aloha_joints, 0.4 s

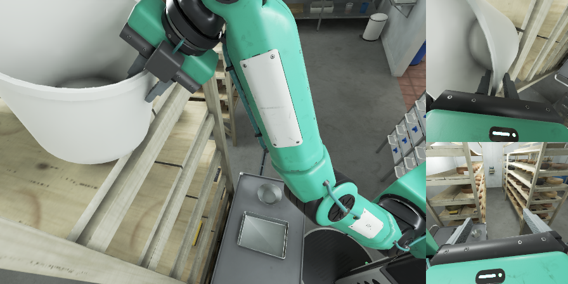R joints 40 66 52 140 -61 90 21, 266 -328 1664, 76 62 -19, 64 -75 16, 110. L joints 160 37 -90 27 -135 110 -80, 403 681 2003, 47 61 -64, -40 -50 -77, 27. Torso joints 925. Camera 96 680 2190, 60 -18 -78, -45 -88 -14
[2.793, 0.650, -1.570, 0.479, -2.365, 1.912, -1.405, 0.24, 0.691, 1.159, 0.904, 2.446, -1.072, 1.564, 0.371, 1.00, 0.925]

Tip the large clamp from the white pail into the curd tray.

[2.792, 0.643, -1.576, 0.462, -2.369, 1.901, -1.411, 0.00, 0.693, 1.154, 0.916, 2.444, -1.065, 1.575, 0.371, 1.00, 0.926]
